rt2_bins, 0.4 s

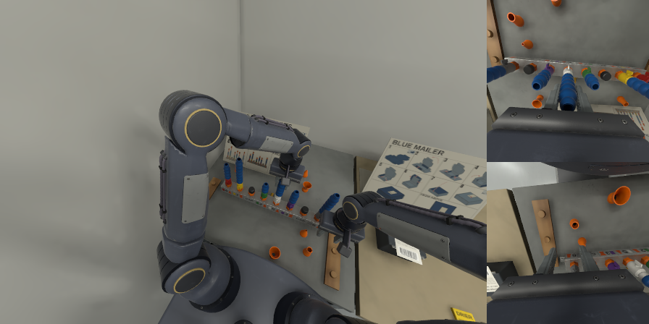R 321 -165 152, 0 0 -100, 0 100 0, 45. L 432 34 194, 0 0 -100, 0 100 0, 29. Base. Camera 44 31 742, 60 27 -75, 40 -92 0

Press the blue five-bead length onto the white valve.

0 128 128 128 128 128 128 151 128 128 111 128 128 128 255 128 128 128
